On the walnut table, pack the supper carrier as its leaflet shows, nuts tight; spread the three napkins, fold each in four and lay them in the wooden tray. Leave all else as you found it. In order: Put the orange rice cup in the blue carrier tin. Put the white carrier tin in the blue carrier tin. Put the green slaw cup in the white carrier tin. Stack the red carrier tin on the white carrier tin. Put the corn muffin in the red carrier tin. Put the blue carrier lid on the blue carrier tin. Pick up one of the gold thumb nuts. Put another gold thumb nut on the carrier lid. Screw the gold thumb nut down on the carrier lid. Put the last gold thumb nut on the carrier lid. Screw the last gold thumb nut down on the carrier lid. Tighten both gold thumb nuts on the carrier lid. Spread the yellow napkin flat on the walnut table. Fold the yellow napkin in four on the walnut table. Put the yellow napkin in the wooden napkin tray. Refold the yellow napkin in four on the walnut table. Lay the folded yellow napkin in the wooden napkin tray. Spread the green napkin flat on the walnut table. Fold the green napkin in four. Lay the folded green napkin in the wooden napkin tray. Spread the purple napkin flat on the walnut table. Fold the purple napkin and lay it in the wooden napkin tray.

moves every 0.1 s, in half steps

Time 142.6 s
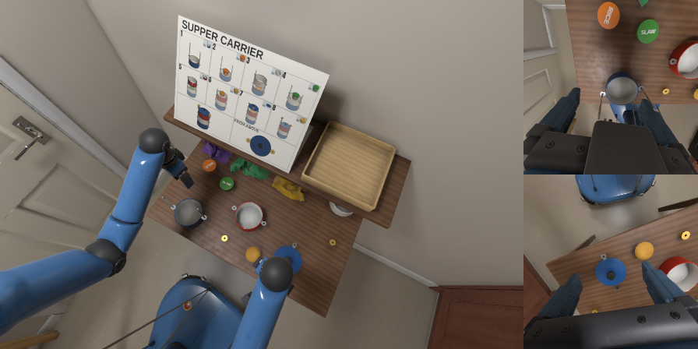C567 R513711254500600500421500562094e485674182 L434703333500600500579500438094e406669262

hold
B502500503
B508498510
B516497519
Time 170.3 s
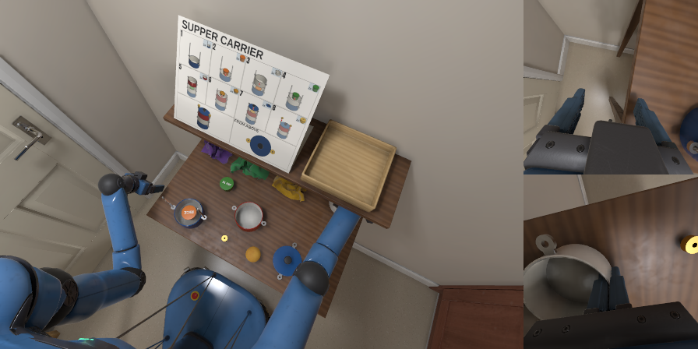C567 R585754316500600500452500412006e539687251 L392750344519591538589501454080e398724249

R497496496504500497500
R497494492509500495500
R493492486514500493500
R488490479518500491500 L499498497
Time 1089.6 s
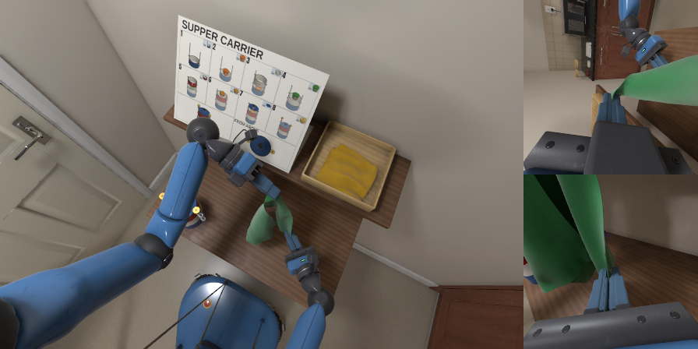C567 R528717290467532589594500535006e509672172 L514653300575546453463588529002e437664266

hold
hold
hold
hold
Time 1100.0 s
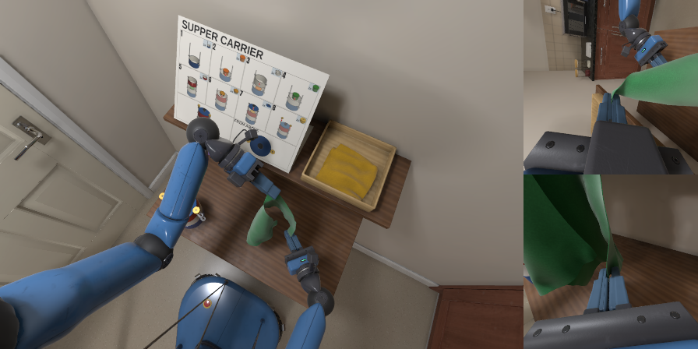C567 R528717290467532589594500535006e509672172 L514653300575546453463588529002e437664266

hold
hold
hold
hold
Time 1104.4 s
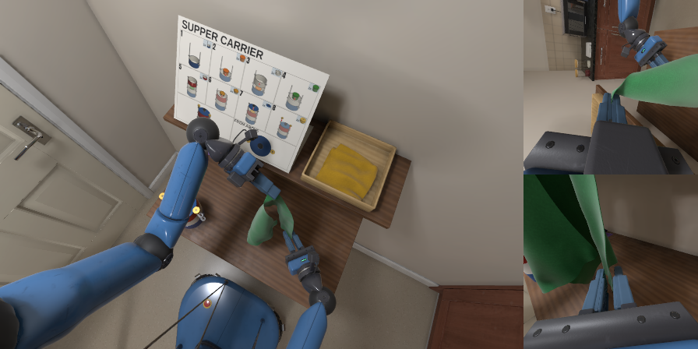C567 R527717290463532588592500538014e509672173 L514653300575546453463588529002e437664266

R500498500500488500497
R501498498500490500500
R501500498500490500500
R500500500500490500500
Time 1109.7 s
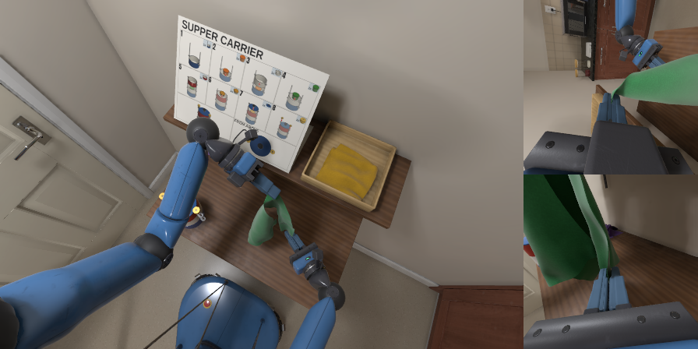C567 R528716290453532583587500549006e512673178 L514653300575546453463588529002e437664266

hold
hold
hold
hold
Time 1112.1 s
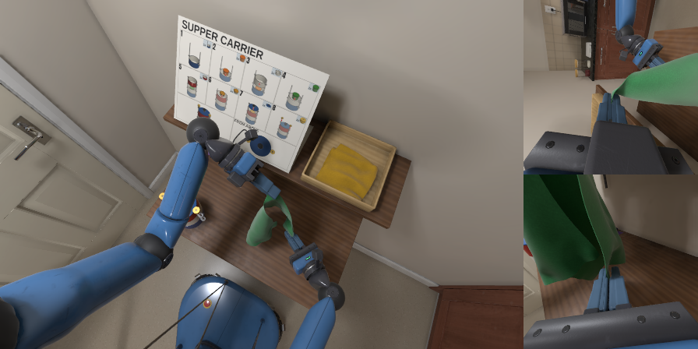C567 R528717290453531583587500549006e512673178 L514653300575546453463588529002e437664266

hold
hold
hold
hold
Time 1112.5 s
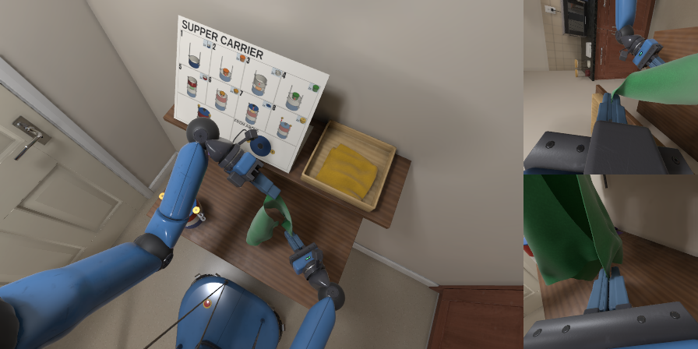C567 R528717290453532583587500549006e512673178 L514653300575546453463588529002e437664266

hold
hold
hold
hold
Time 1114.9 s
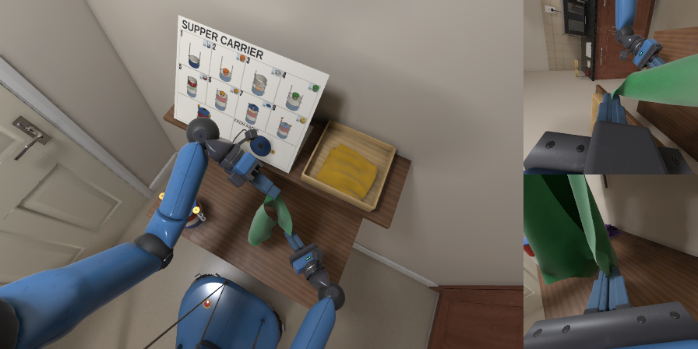C567 R528717290453531583587500549006e512673178 L514653300575546453463588529002e437664266

R500500500500500500510
R500500500500500500508
hold
R500498500
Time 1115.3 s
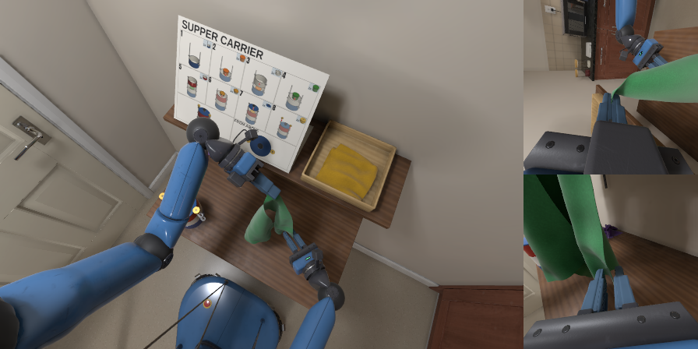C567 R528717290453531583587501549016e512673178 L514653300575546453463588529002e437664266

hold
hold
hold
hold
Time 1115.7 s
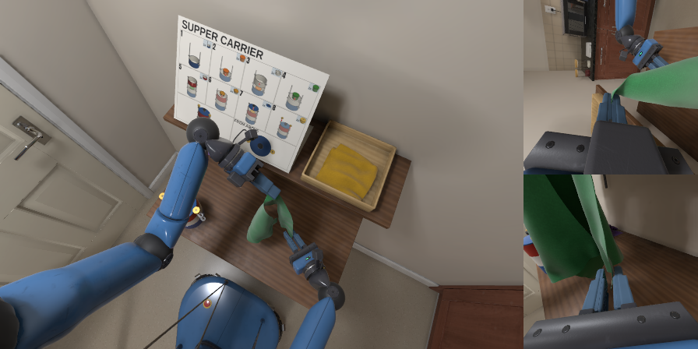C567 R528716290453531583587501549014e512673178 L514653300575546453463588529002e437664266

hold
hold
hold
hold
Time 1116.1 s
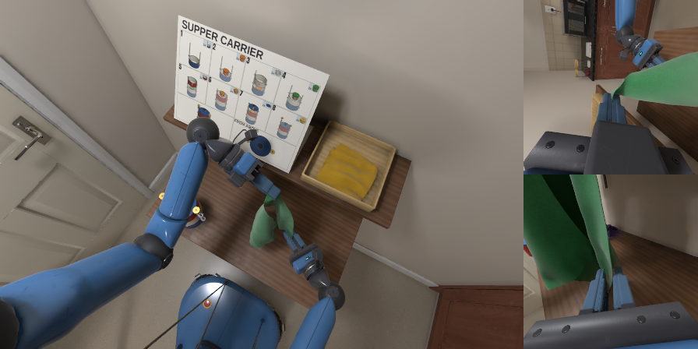C567 R528716290453532583587501549014e512673178 L514653300575546453463588529002e437664266

hold
hold
hold
R501498498
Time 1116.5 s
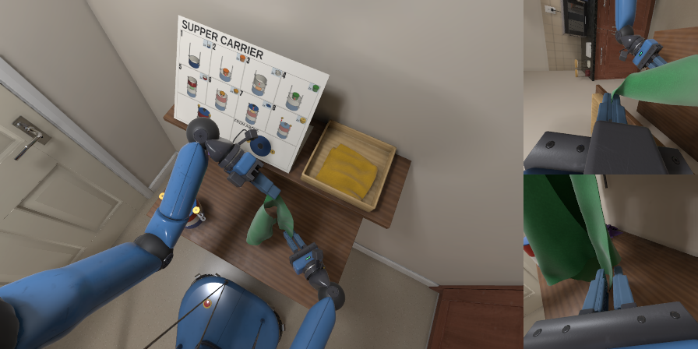C567 R528716290453532583587501549014e512673178 L514653300575546453463588529002e437664266

R502498496
R502498496
R502496496
R502496496
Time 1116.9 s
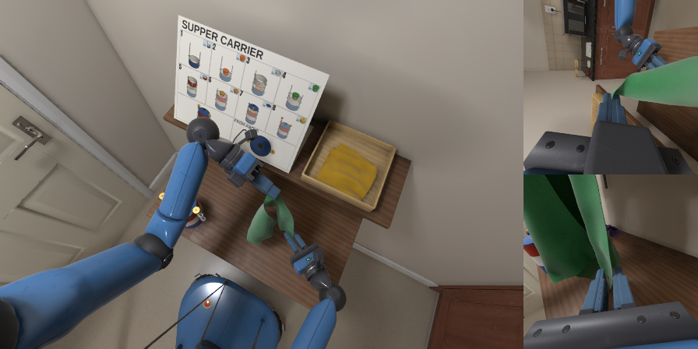C567 R528716289453531583587500549014e512673178 L514653300575546453463588529002e437664266

R500498496
hold
R501498498
hold
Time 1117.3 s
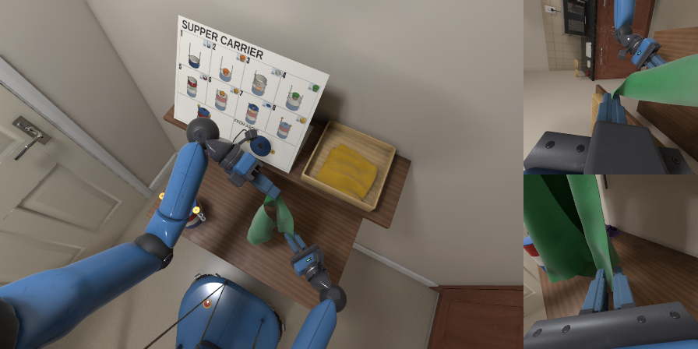C567 R528715288453531583587500549014e512673178 L514653300575546453463588529002e437664266

R501500498500500500495
hold
hold
hold
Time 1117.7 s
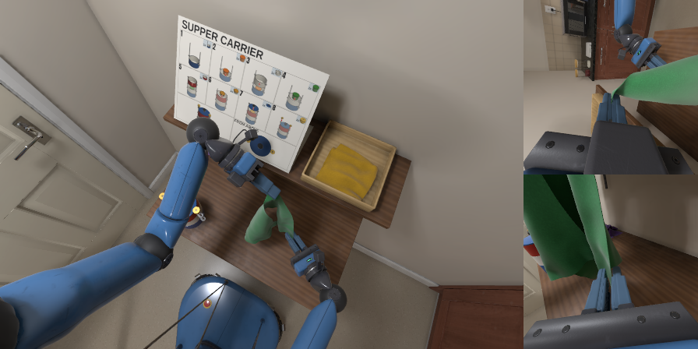C567 R528716288453531583587501549010e512673178 L514653300575546453463588529002e437664266

R500498500500500500497
hold
R500500500501500498505
hold
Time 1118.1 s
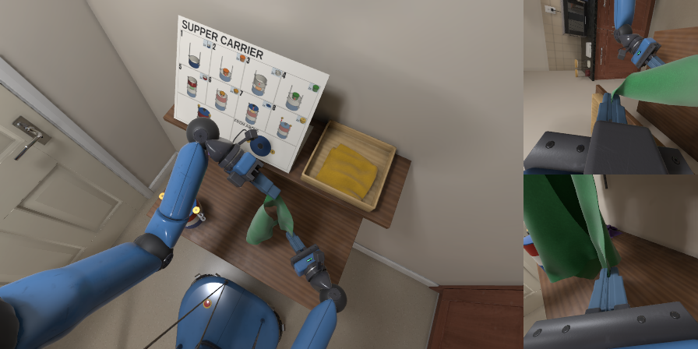C567 R528716288453532583587500549004e512673178 L514653300575546453463588529002e437664266

R498500499500500500497
R500500500500500500497
R500498500
hold
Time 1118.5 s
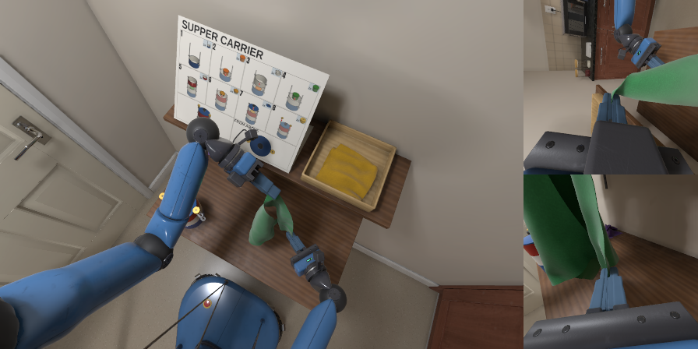C567 R528715288454532583587500549002e512673178 L514653300575546453463588529002e437664266

R500500500500500500504
R500500500500500500497
hold
hold
R498500499500500500504
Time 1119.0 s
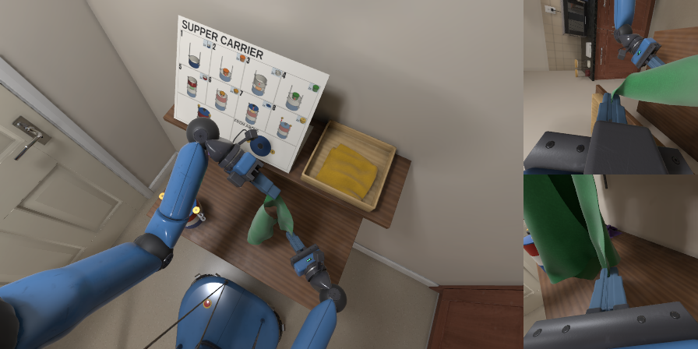C567 R528715288454532583587500549002e512673178 L514653300575546453463588529002e437664266

hold
hold
hold
hold
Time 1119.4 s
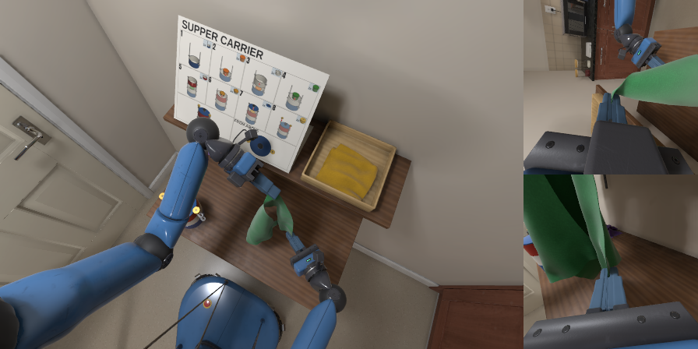C567 R528716288454532583587500549002e512673177 L514653300575546453463588529002e437664266

hold
hold
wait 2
R503496499
R505494498499500497500 L496502498500498500500
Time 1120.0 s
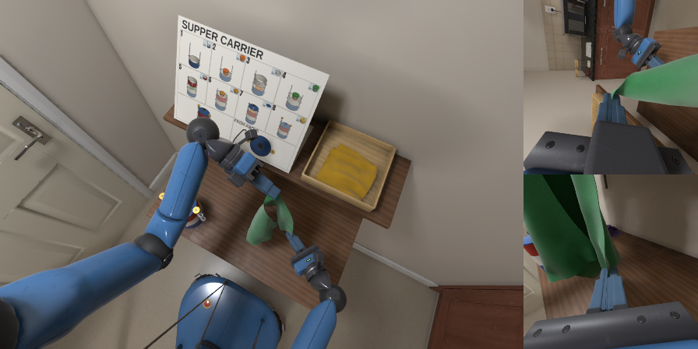C567 R528715288454532583587500549002e512673177 L514653300575546453463588529002e437664266

R510490498498498495500 L492504498498496499500
R512486497496498494500 L490504498499494497500
R516482499495498491500 L488504497499492497500
R519478498497498488500 L484506497499492497500
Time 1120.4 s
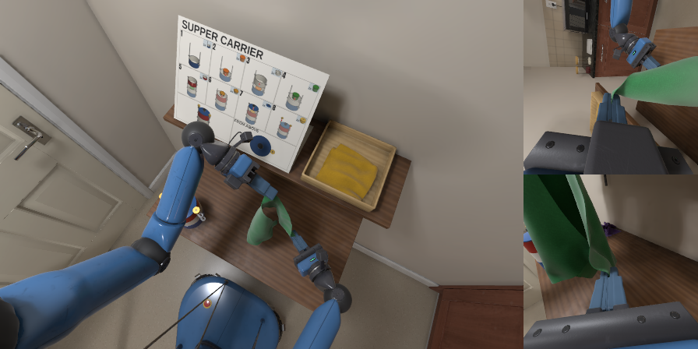C567 R531713288454536581586497550002e512673178 L512654300578545456463589526002e435666263

R523476498495498487500 L482508496499492497500
R524476496493496486500 L482510496497490496500
R523474498493496486500 L484510497497490496500
R523474498495498487500 L482508496499490497500
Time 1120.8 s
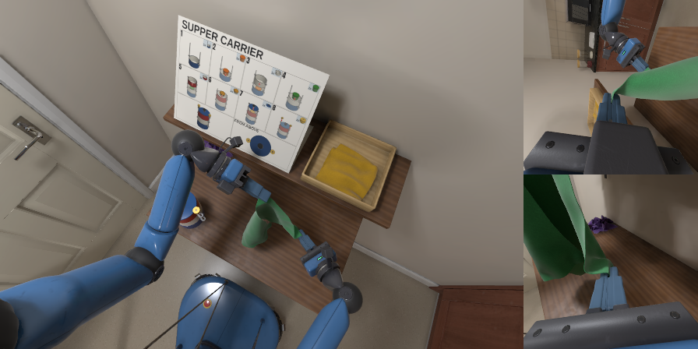C567 R536708287456543579585490552002e512673179 L508656299581543461463590522002e431668257

R523476498496498485500 L482508496499490497500
R521476497496496485500 L482510496497490496500
R519476498496494485500 L484512497497492496500
R517476497499492484500 L483516499497492496500
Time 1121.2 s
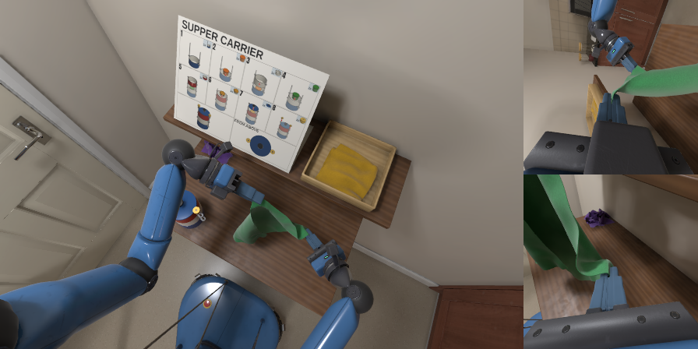C567 R541702287460551576581482555002e514673181 L504658298585540467464591518002e427670252

R514478498502490481500 L485520500496492498500
R511478501504488478500 L485524500496492498500
R506478501505486476500 L487526500496494498500
R504480500505484476500 L487528499496494498500
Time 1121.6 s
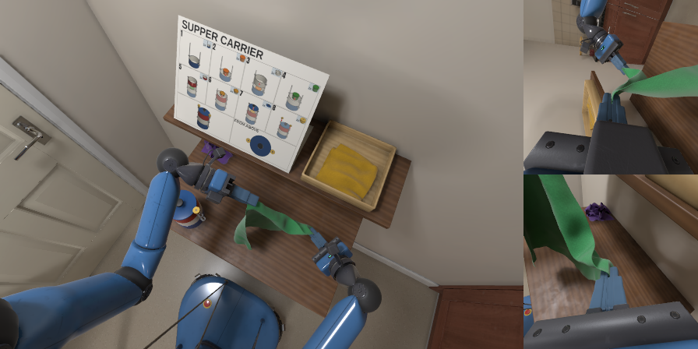C567 R544697286462556574572468562002e515673182 L501663298588538471464592513002e424672246

R504480500507484475500 L487528499496494498500
R504480502507484475500 L485528500496494498500
R504480502507482475500 L485528500496494498500
R504480500507482475500 L487528500495494497500
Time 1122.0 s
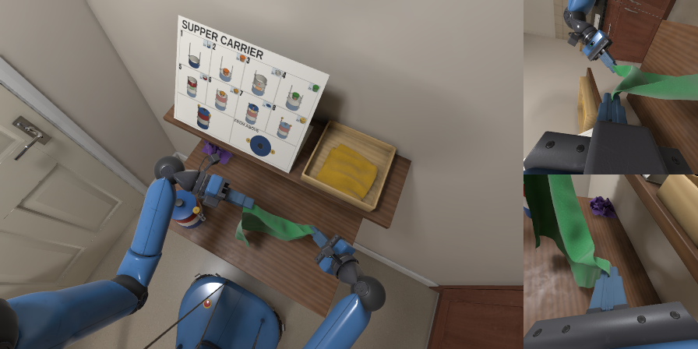C567 R544693287464559572558454567002e516673184 L498669298589536473465593510002e422672241

R504480500507484475500 L489528499495494497500
R504480502507484475500 L492528498494494499500
R504480500507484477500 L497528496494492499500
R506480501507484477500 L502530496492492498500
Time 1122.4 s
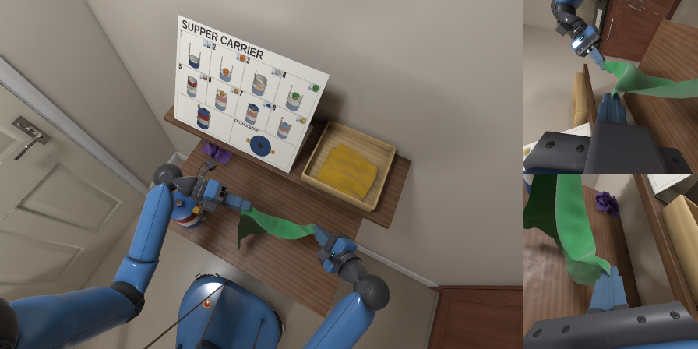C567 R546688287466562571536439570002e517673185 L496676298591534477466594503002e420673237

R506478501507484475500 L508530493489494499500
R504478500506484474500 L512528493489494499500
R504480502506484474500 L512530493489492499500
R505480503507484475500 L512530493489492499500
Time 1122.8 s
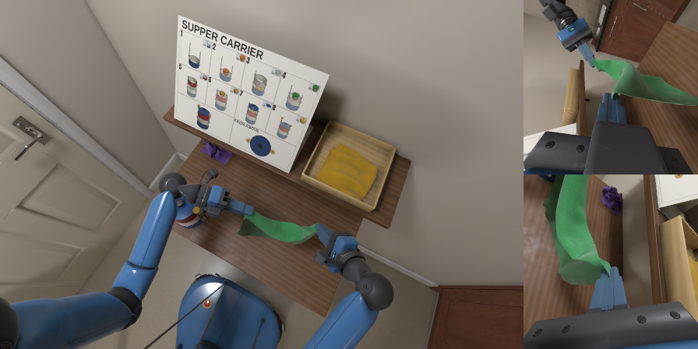C567 R547684287470564570518431571002e518673186 L498682297592531478467594495002e419673233

R504480500507482475500 L515530492487492499500
R504478500507482475500 L515530492487494499500
R506478501507484477500 L512530493489494499500
R505480503507486477500 L512528493489494499500
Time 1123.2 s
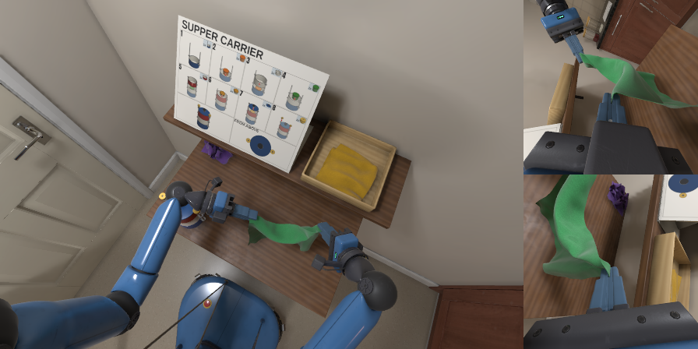C567 R548679287474566570492426567002e519673188 L501690295594529481468593484002e419673231

R503478504507486477500 L511524494491494500500
R501474503505488480500 L509518495493494501500
R500470504503492484500 L506512496496496500500
R497468505502496486500 L504508497496498498500
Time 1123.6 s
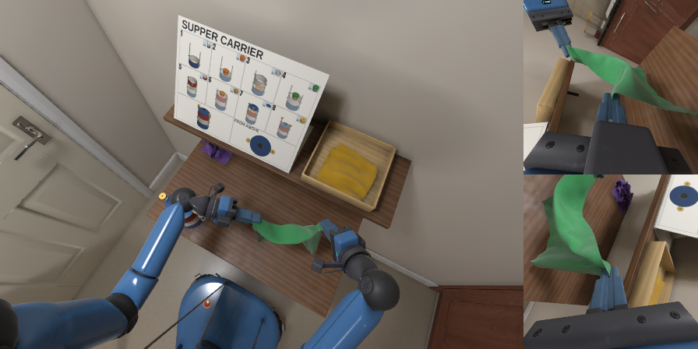C567 R549674288478567571475426562002e520672190 L503694294595528483469592477002e418673230

R495466506502498490500
R494464508502502492500 L500500500
R493462510501504494500
R493462510501502494500
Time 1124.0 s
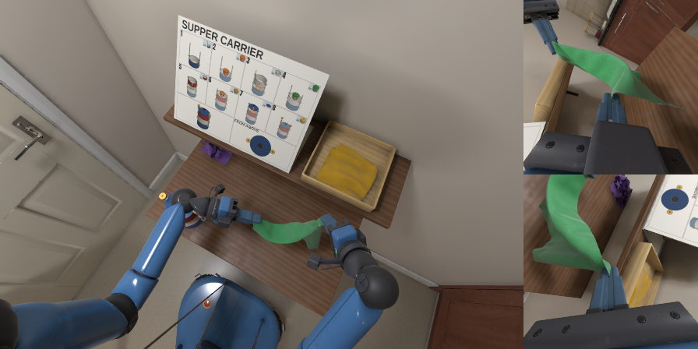C567 R547667289483568571470427562002e522672193 L504694293595527483470592476002e418673230

R493460510501502494500
R494460508501504494500
R494462508501504494500
R494464508500502496500
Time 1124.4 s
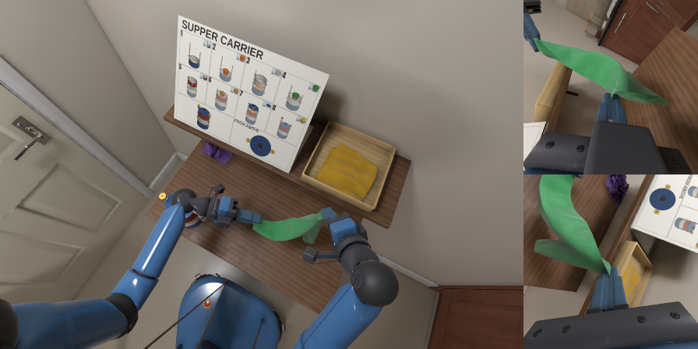C567 R546657292488568572468428562002e524671198 L504694294595527483470592476002e418673230

R495470506500502496500
R496476505
R496484503499502497500
R498490504
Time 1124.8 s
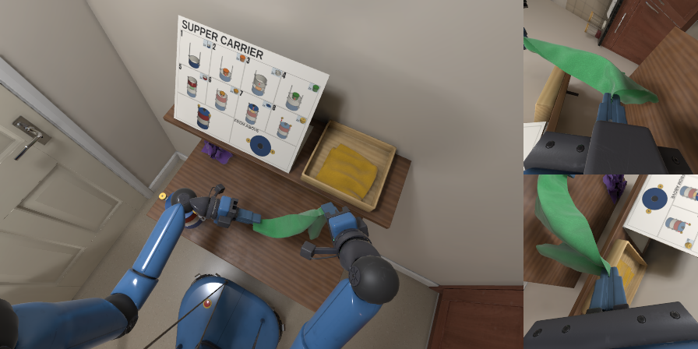C567 R545652293491569572468430563002e525670202 L504694294595527483470592476002e418673230

hold
hold
hold
hold
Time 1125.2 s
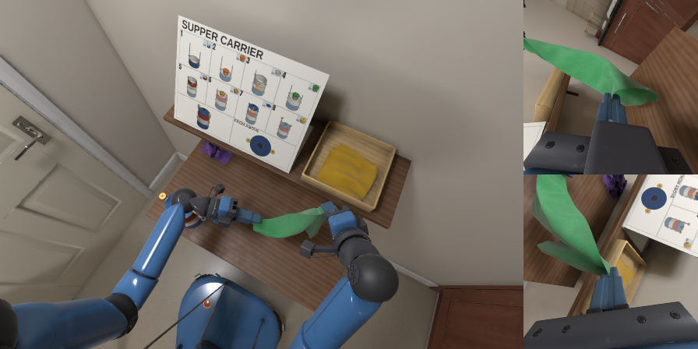C567 R545652293491569572467430563002e525670203 L504694294595527483470592476002e418673230

hold
hold
hold
L500500500500500500510
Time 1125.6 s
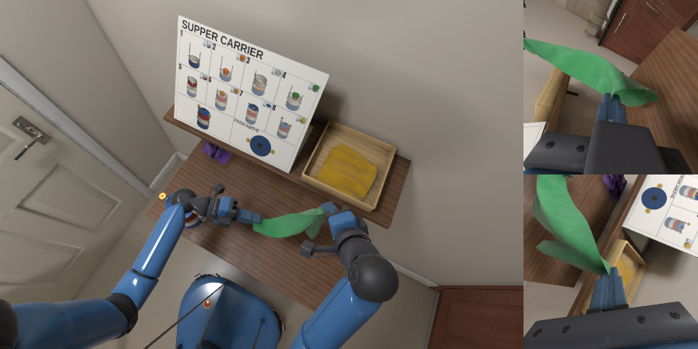C567 R545652293491569572467430563002e525670203 L504694294595527483470592476002e418673230

L500500500500500500508
hold
hold
hold
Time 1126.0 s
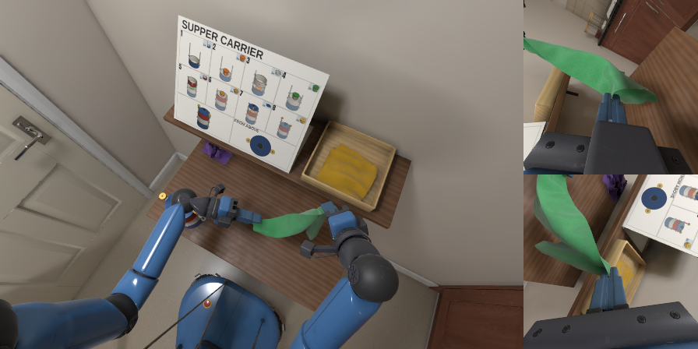C567 R545652293491569572467430563002e525670203 L504695294595527483470592476002e418673230

hold
hold
hold
L500498500500500500509
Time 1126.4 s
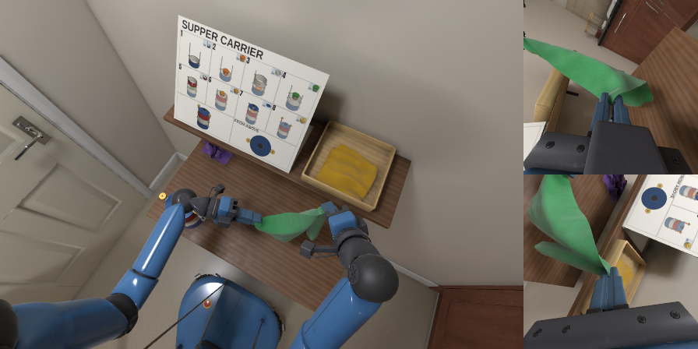C567 R545652293491569572467430563002e525670203 L504694294595527483470592476010e418673230

hold
hold
hold
L498500499500500500509
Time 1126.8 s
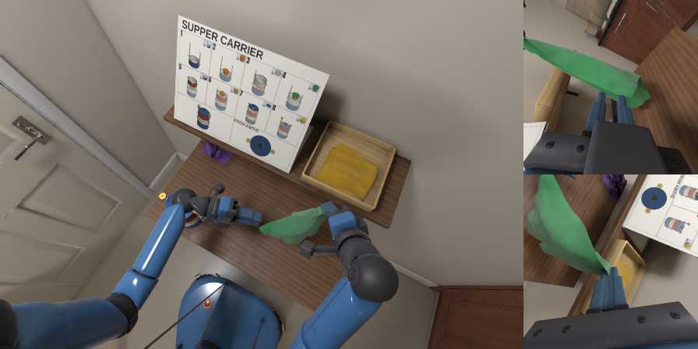C567 R545652293491569572467430563002e525670203 L504694294595527483470592476019e418673230

L498500499497500501500
L497502501494502504500
L493502506489502506500
L490502507484502506500
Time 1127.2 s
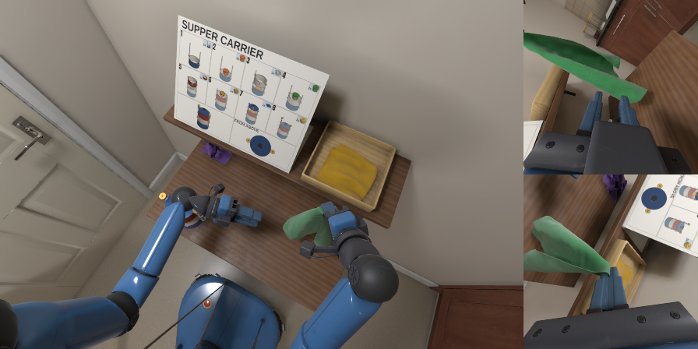C567 R545652293491569572467430563002e525670203 L503695294594528481468591474028e419673231

L488504507479502508500
L485504508475502510503
L487502509475502510500
L490504507473500510500
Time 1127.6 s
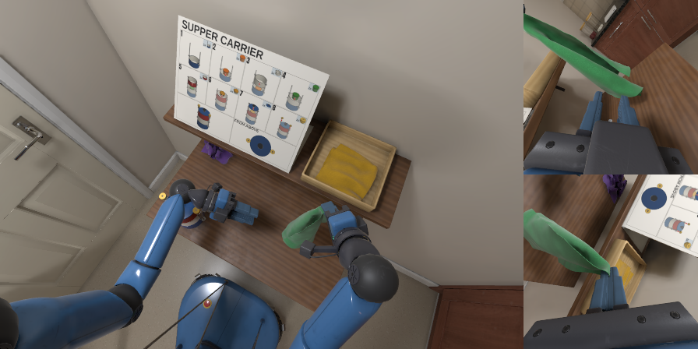C567 R545652293491569572467430563002e525670203 L500695296592530474461582457030e420673236

L496506505473498510500
L501508503473496510500
L504508502473492510500
L504508502473492510500
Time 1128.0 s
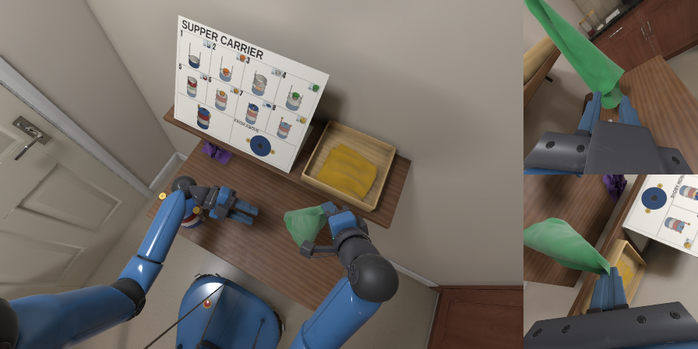C567 R545652293491569572467430563002e525670203 L500697297591531471458570442031e421673238

L504510500473492510500
L506510501473490511500
L506508501473490511500
L506508501473492510500
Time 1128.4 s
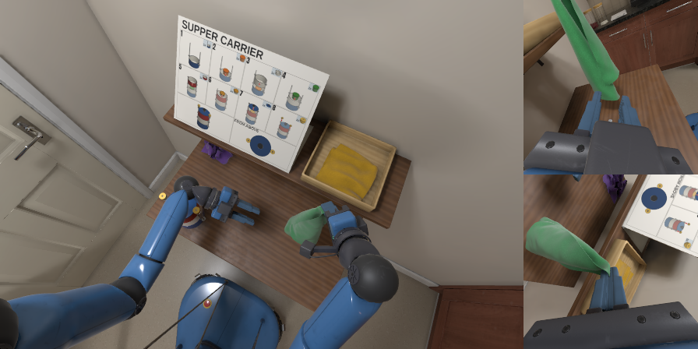C567 R545652293491569572467430563002e525670203 L501699297590532471458550425031e422673239

L507510499473492511500
L507510499473492511500
L504510500473490510500
L504510500473490510500
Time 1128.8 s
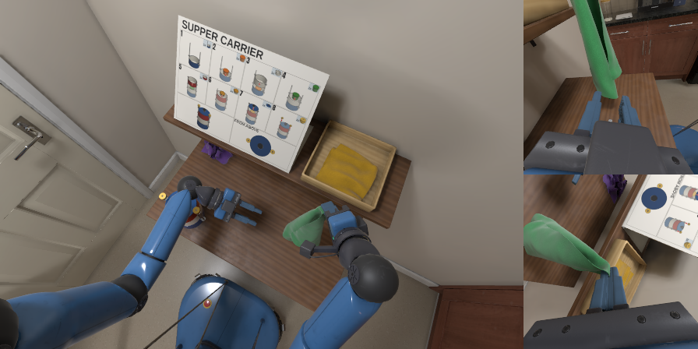C567 R545652293491569572467430563002e525670203 L502702297589533470460530413031e422672240

L506508501473490511500
L506508501473492511500
L504508500476492509500
L504506500479494508500
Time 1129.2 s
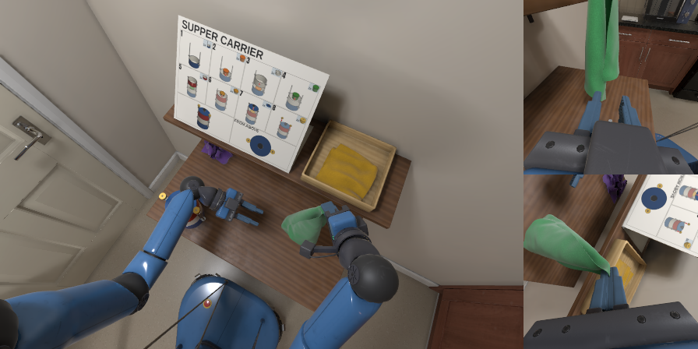C567 R545652293491569572467430563002e525670203 L504704297589534469465508407031e423672242

L503504499484496506500
L502502501492498503500
L500502500497498501500
hold
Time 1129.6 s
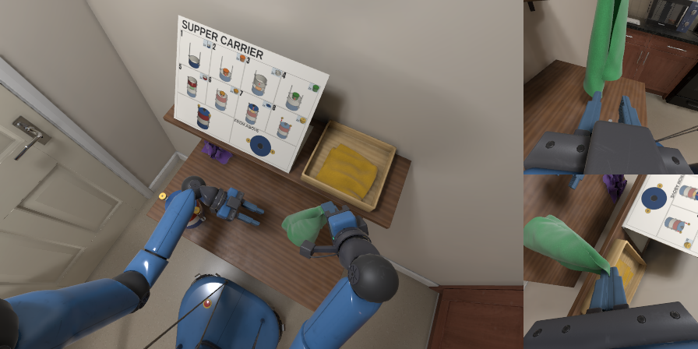C567 R545652293491569572467430563002e525670203 L504704297589534469467500406031e423672242

hold
hold
hold
hold
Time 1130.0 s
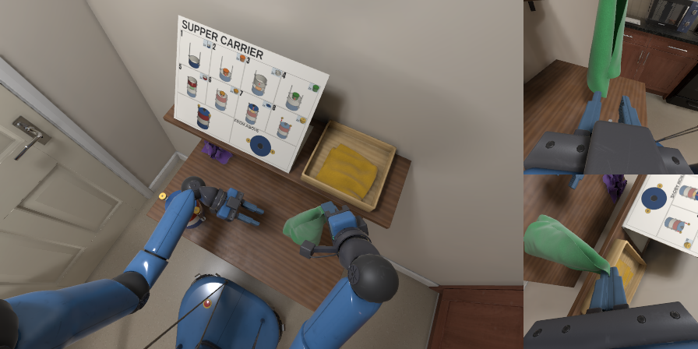C567 R545652293491569572467430563002e525670203 L504704297589534469467500406031e423672242

hold
hold
hold
hold
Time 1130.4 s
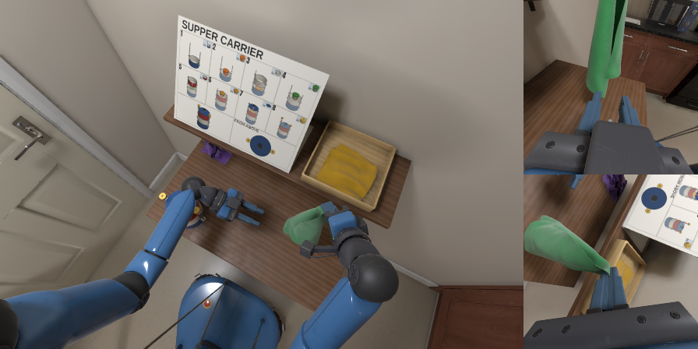C567 R545652293491569572467430563002e525670203 L504704297589534469467500406031e423672242

hold
hold
hold
hold
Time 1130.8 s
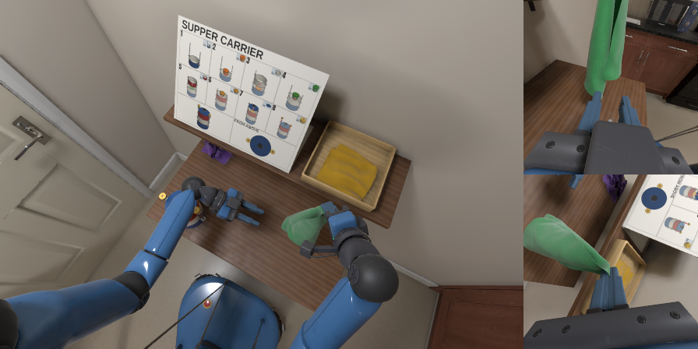C567 R545652293491569572467430563002e525670203 L504704297589534469467500406031e423672242

hold
hold
hold
hold
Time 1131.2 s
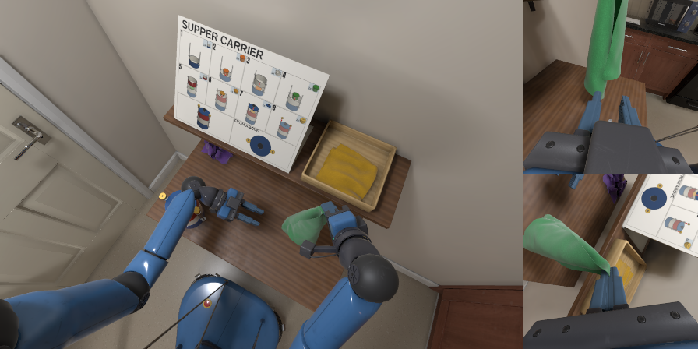C567 R545652293491569572467430563002e525670203 L504704297589534469467500406031e423672242

hold
hold
hold
hold
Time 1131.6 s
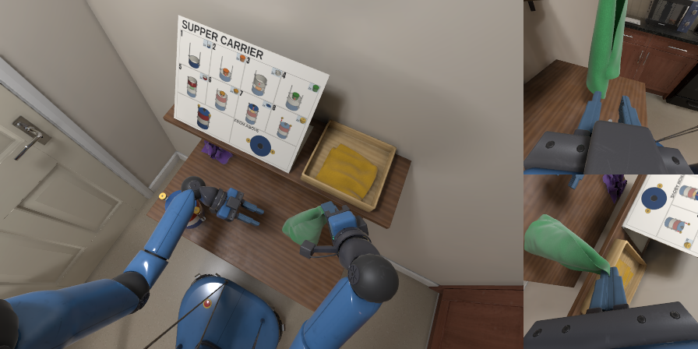C567 R545652293491569572467430563002e525670203 L504704297589534469467500406031e423672242

hold
hold
hold
hold
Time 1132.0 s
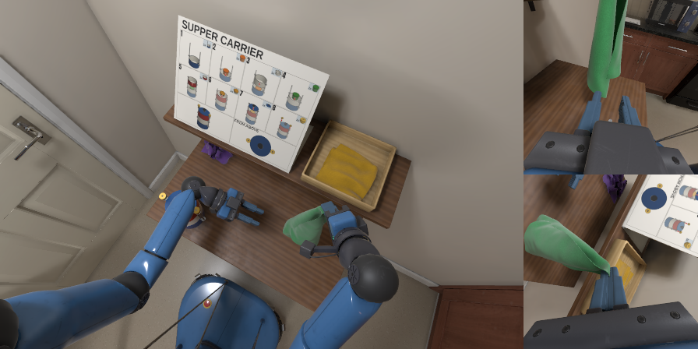C567 R545652293491569572467430563002e525670203 L504704297589534469467500406031e423672242

hold
hold
hold
hold
